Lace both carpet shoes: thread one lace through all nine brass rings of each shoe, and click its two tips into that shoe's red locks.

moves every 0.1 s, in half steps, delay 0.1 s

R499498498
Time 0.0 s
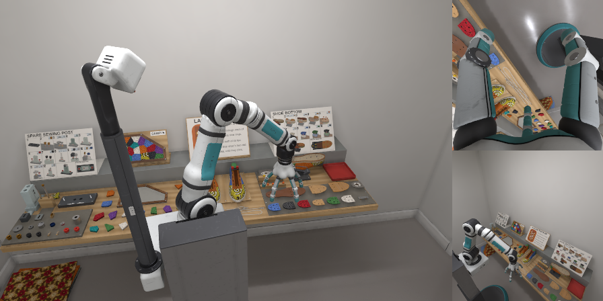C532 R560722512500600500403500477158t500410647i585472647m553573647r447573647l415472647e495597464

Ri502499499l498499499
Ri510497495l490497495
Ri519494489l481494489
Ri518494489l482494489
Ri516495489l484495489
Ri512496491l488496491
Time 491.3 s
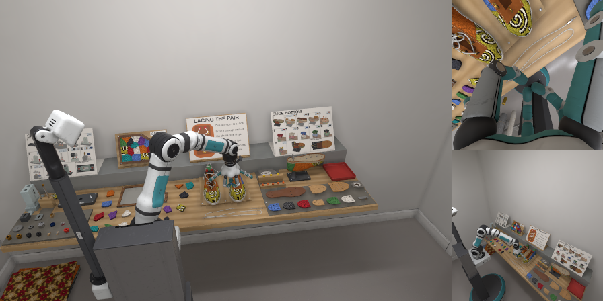C532 R500755565500600508502508400013t500486633i613463629m509512633r491512633l388464630e440648492

B502452499
B502447499
B502446499
B501451500
B501460500
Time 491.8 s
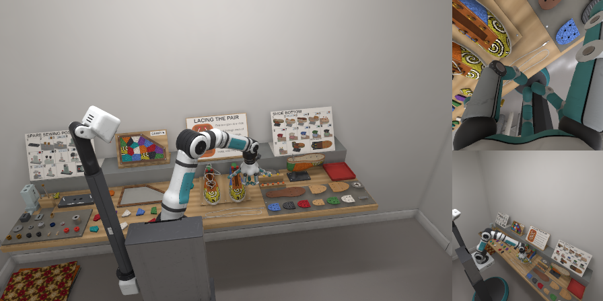C532 R528755569499600508502508400013t500486633i613463629m509512633r491512633l388464630e464648495

B501474500
B501489499
hold
hold
hold
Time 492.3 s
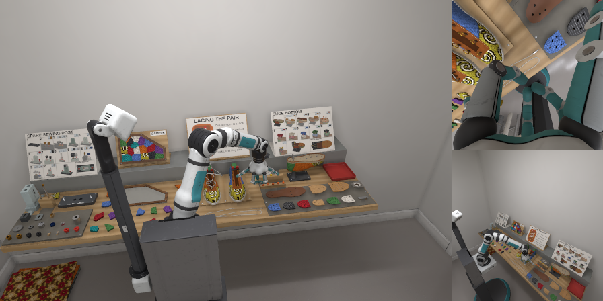C532 R536755570500600508502508400013t500486633i613463629m509512633r491512633l388464630e476647497

hold
hold
hold
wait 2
R500500497
R500518497499500498500
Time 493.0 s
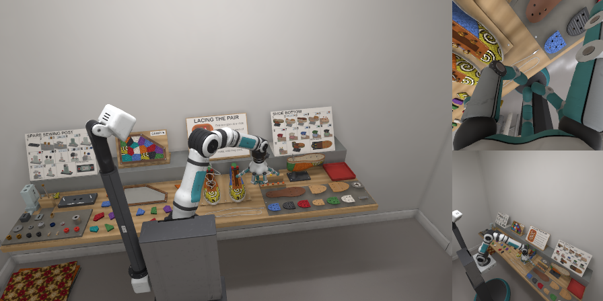C532 R537755570499600508502508400013t500486633i613463629m509512633r491512633l388464630e476648497

R500538497
R502556499499500498500
R500566497499502498500
R500560497499502498500
R500546497499500498500
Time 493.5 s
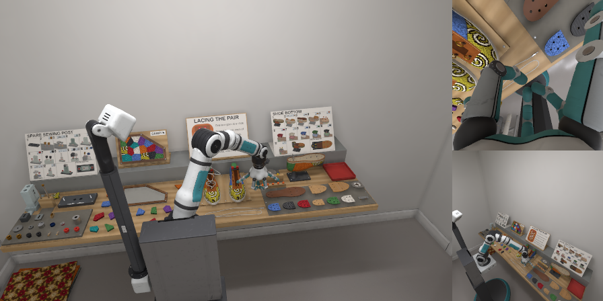C532 R537767570500600507501507400013t500486633i613463629m509512633r491512633l388464630e479650501

R500534497499500498500
R499530498
R499538498499500498500
R500550497
R502566496499500498500
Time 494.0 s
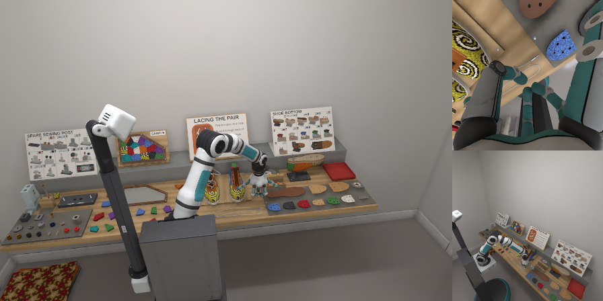C532 R537778570501600505501505400013t500486633i613463629m509512633r491512633l388464630e483654505

R502576496497502497500
R500574497
R499562498
R499544498
R499530498
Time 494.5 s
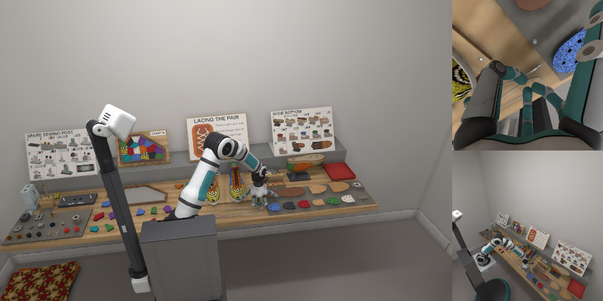C532 R538797569502600503500503400013t500486633i613463629m509512633r491512633l388464630e489662513

R499514498
hold
hold
hold
hold
R503508495500496500500
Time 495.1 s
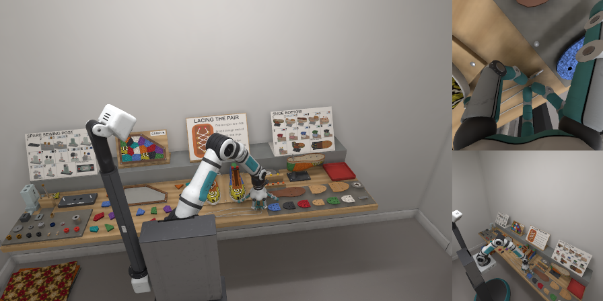C532 R538801569503600504500504400013t500486633i613463629m509512633r491512633l388464630e491664515

R508518494500492500500
R508520494500494500500
R502516496
hold
R499504498
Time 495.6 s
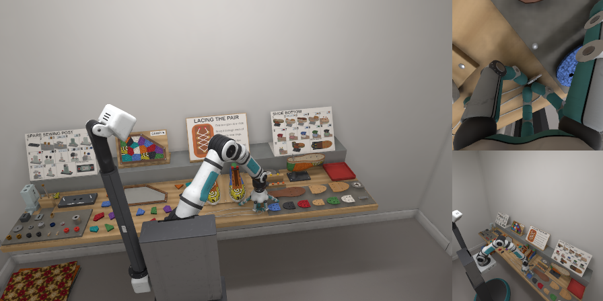C532 R539805569502600503504503400013t500486633i613463629m509512633r492511631l388464630e493666516

Rt500502500m499498500r500500502l499499499
Rt500505500m497496500r502498502
Rt500505500m497496500
Rt500505500m497496500r502498502
Rt500505500m497496500r502498502
Rt500500499m499500500r502497502
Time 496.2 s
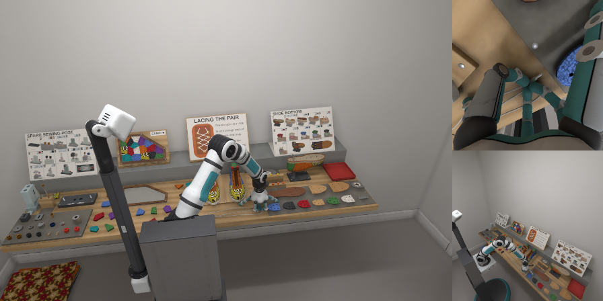C532 R539805568503600503504503400004t500491633i613463629m506508633r493508631l387463629e493666516

R500504500t500499499r503497501
Rr504496502
Rt500503499i499501501m497498498r501500499
Rt500505497i496502504m496497497r501500498l502501502
Rt500506496i494502505m495496496r502500497l506502505
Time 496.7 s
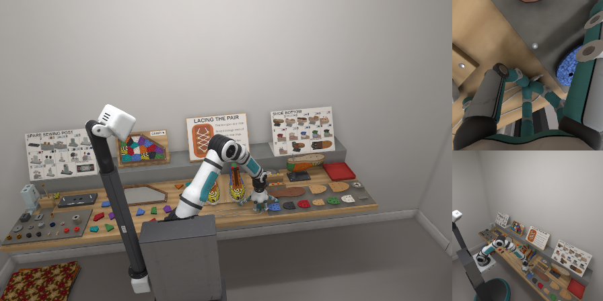C532 R539805568503600504504503400002t500491633i613463629m507508633r495505632l387463629e493666516

R499494498t500505497i494502505l507503506
R499484498i494502505r502499499l506502505
R499476498i494502505l506502505
R499472498i494502505l506502505
R499474498i494502504l506502504
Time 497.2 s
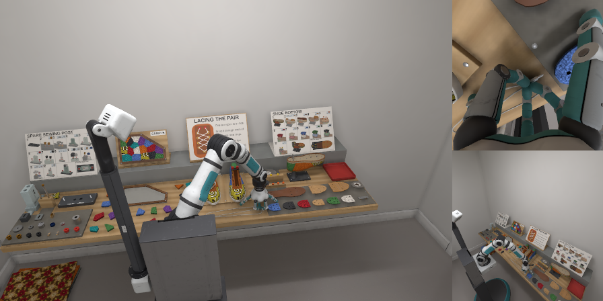C532 R539802569503600504504504400001t500492633i604466637m506509634r495505631l396466637e491664514

R499478498i494502504l505502503
R499486496i495502503l503501502
Ri494502503l505502503
Rl505502503
R500498500i495501502l504501502
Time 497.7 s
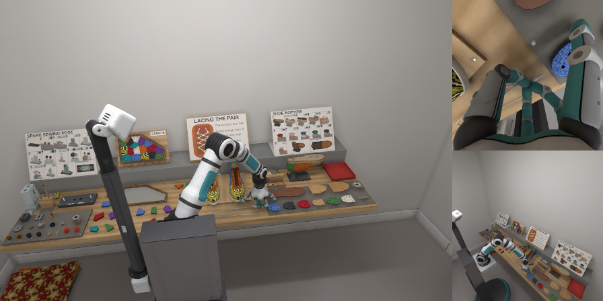C532 R539798568503600504504504400001t500492633i595470642m506509634r495505631l404469642e490662513

R497496500i495501502l503501501
R493486501501498502500l503501501
R487476506505498503500l503501501
R470470514513494510500l503501501
R451470522521490516500
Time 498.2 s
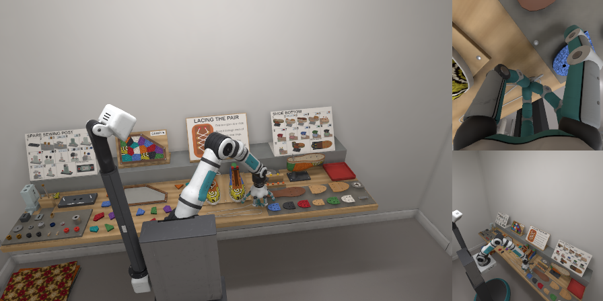C532 R537795570500600506505506400001t500492633i589471645m506509634r495505631l409471644e488660511

R439468530528488515500
R433468535530488511500
R437472531528488503500
R448478525523490496500
R463484518518494493500
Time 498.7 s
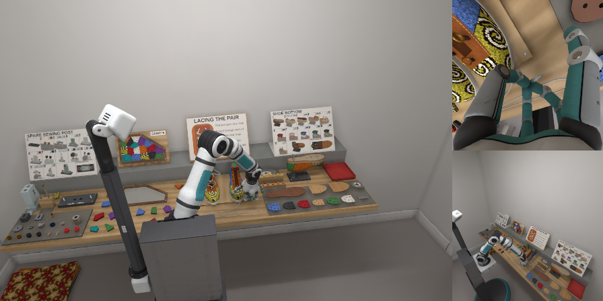C532 R523788578491596527514528405001t500492633i589471645m506509634r495505631l411471645e483655507

R472486513513498494500
R467484517515500493500
R457482523518500493500
R443476529520504499500
R436472532519510507500
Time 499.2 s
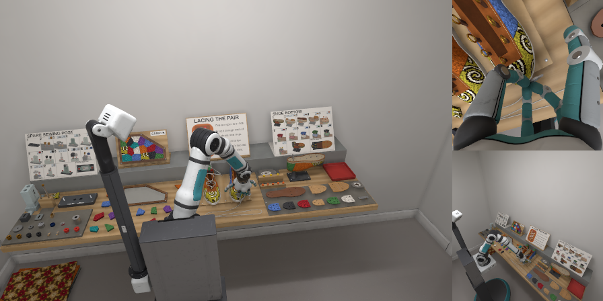C532 R511783585496590543519542411001t500492633i589471645m506509634r495505631l411471645e474650503

R440472531519510513500
R450478528516508516500
R468494524510506512500
R482508522505504509500
R495518519
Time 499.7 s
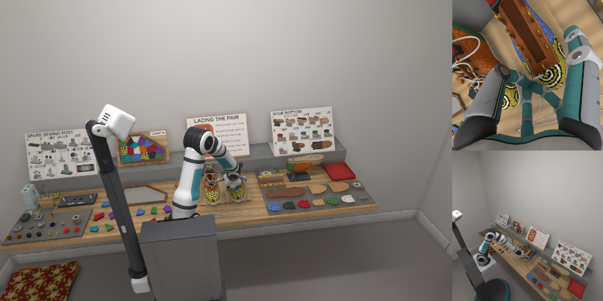C532 R498779593492584554507555417001t500492633i589471645m506509634r495505631l411471645e471649504

R500520513501500502500
R502510506
hold
R500498497
hold
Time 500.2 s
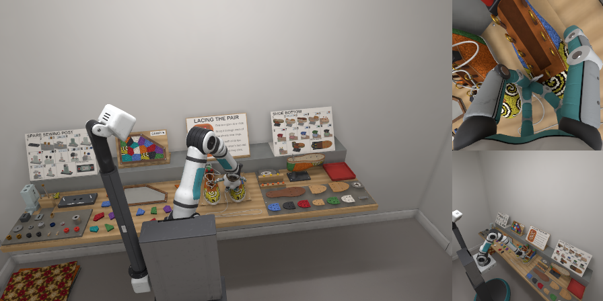C532 R498782596491583555506555417001t500492633i589471645m506509634r495505631l411471645e472651507

hold
hold
R502496499502502496500
R503496497504504492500
R503496497504504492500
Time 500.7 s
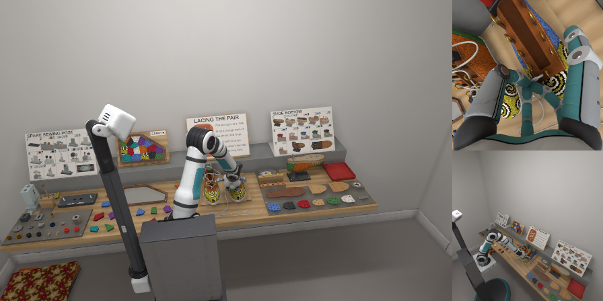C532 R498782596493583555506556417001t500492633i589471645m506509634r495505631l411471645e472651506

R503496497504502492500
R507498496503502495500
R512500498
R513500500500506500500
R513500503500510503500
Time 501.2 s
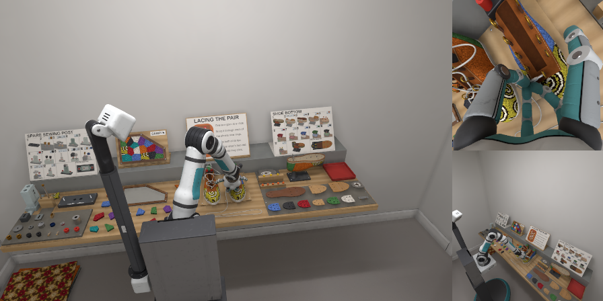C532 R500782596498582557506557418002t500492633i589471645m505509633r494505632l411471645e471650506

R514500501500512503500
R516500500498514504500
R516498500498514504500
R517496502500514503500
R518498500500514503500
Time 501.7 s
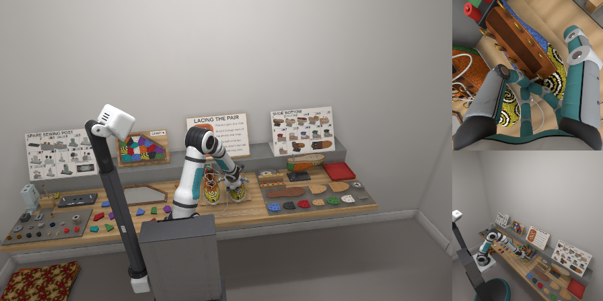C532 R502783597501583556496556417004t500492633i589471645m504509633r490506634l411471645e471651507

R520498499500512503500
hold
hold
hold
Rt500503497i502500499m498496497r505497496l498499499
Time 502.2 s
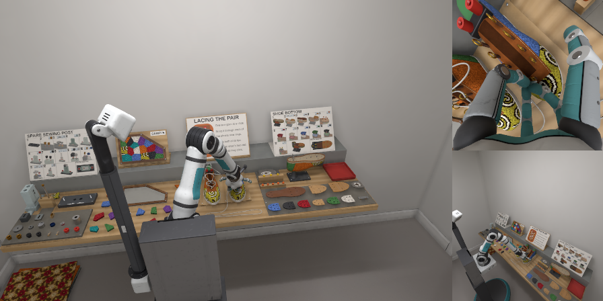C532 R505783597504583556489556418003t500493633i589471645m505508633r492507634l411471645e472651507

Rt500499498i510497495m500499498r503500497l489496494
Rt500495499i518494489m503502499r500503498l485495492
Rt500494500i517495489m504503500r500504499l482494488
Rt500494501i512496491l486496490
Rt500497501i508497493m502502501l491497492
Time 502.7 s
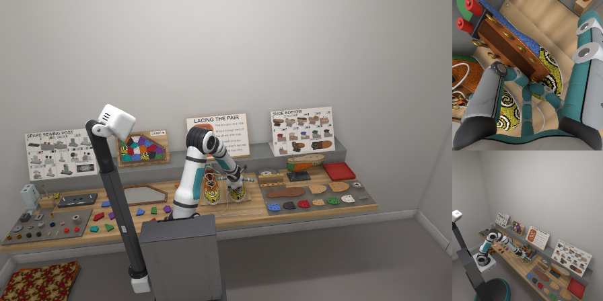C532 R505783597504583556489556418010t500486632i608465634m507510632r492510632l392465633e472651507

R500492497m501502501
R503482497498498501500i503499497m501502501l498499498
R506476495498492504500l497499497
R514478491497482505500m501500500
R517486489495472509500m500499500
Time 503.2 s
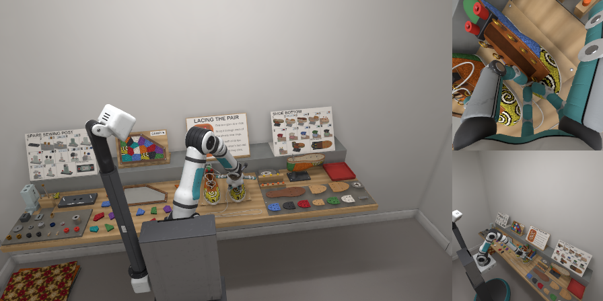C532 R506779596498584555494555417013t500485633i612463629m509512633r492511633l388464630e472650505

R522490489493464514500
R521492491494460515500
R516494494497462515500
R510496497499470514500
R506498498500478510500
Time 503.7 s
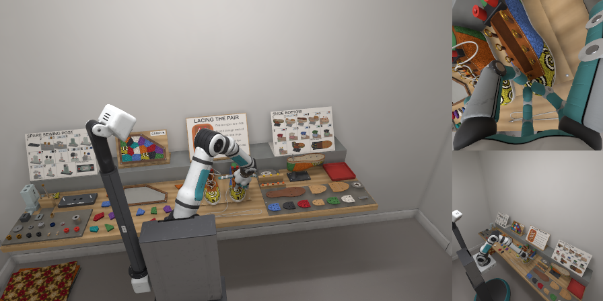C532 R510777595471584546515552416013t500485633i613463629m509511633r492511633l389464631e482655508

R504498499502480509500
R506498501502476512500
R508498501504468515500
R510500500508460519500
R510500500509460521500
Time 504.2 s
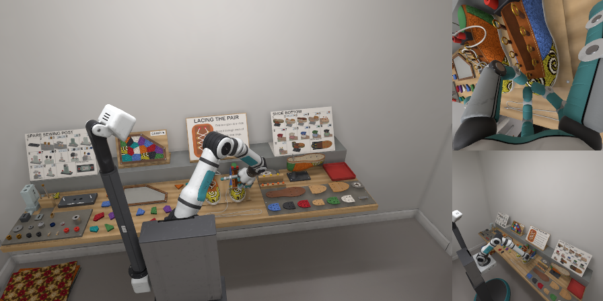C532 R511777595450577538530557424013t500485633i613463629m509511633r492511633l389464631e491663513

R510500500508464519500
R507500499507472515500
R504504499506482511500
R503504497504492507500
hold
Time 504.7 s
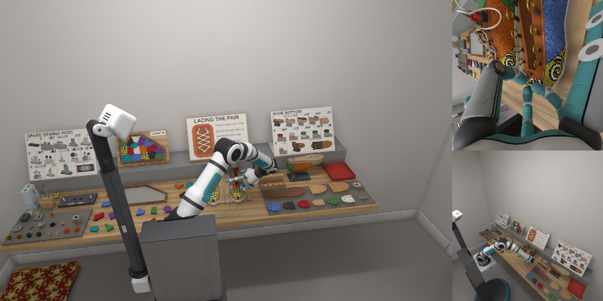C532 R513778595433568529538566435013t500485633i613463629m509511633r492511633l389464631e499673518

hold
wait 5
R497498500
hold
hold
hold
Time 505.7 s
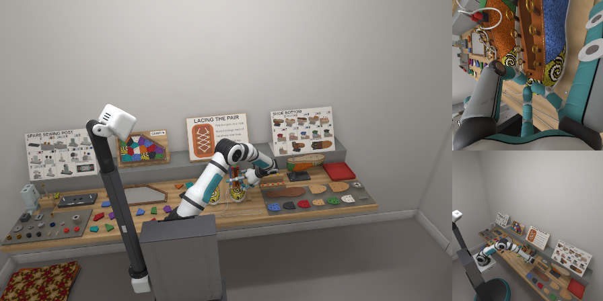C532 R513778595433568529538566435013t500485633i613463629m509511633r492511633l389464631e499673519

R497486497499502498500
R495478497495506497500
R490482498486516493500
R485492497478528489500
R480496498470540486500
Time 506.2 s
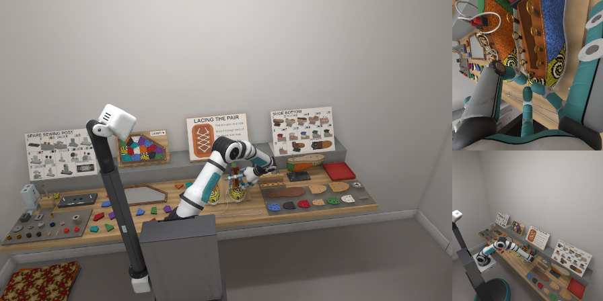C532 R511776595439574530532557425013t500485633i613463629m509511633r492511633l389464631e494667516

R477498498466546484500
R477498498470546483500
R480498498477540485500
R486498496483530488500
R490498498487522490500
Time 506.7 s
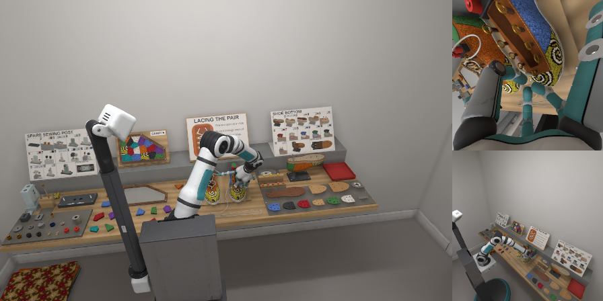C532 R507776595461587529505534406013t500485633i613463629m509511633r492511633l389464631e483658512

R487498497485526489500
R483498498484536487500
R479500497483544483500
R477500498481548480500
R480500498485544482500
